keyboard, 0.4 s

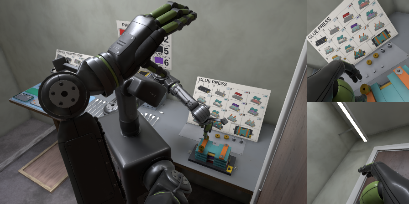R 28 150 421, 72 39 58, 33 -92 22, 96, tips 15 -12 123, 21 106 124, 4 106 125, -13 107 122, -28 104 102. L 242 788 871, 0 100 0, -45 1 -89, 35, tips 15 -22 124, 24 -72 125, 7 -72 126, -10 -40 66, -21 -39 60. Base. Camera 920, -2 55 83, 100 4 0

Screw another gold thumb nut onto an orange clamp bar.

R> s1 L> d51 f7 w56 e4
